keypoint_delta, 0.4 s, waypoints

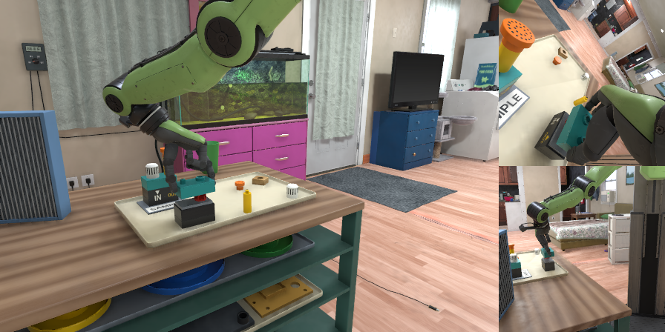R -123 210 648, 17 95 -26, 86 -1 51, 47, tips 15 6 124, 15 91 126, 6 45 63, -10 43 56. Base. Camera 302, 0 26 97, 100 1 0

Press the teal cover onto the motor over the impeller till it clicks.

R500503500512500508486501492t501532496i502466497m500500500r500500500 B500500500
